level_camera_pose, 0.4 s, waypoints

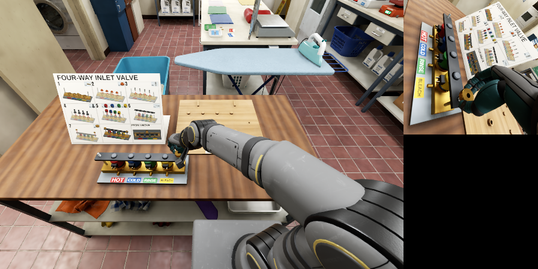R -80 496 342, 0 100 3, -71 -2 70, 20, tips 12 23 104, 20 56 105, 4 57 105. Base. Camera 1480, 0 76 65, 100 0 0
R480624336500600503429498570020t500500500i500500500m500500500 B500500500

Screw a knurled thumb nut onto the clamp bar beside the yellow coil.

R480627336501600503451498587005t501516495i499492498m501491497
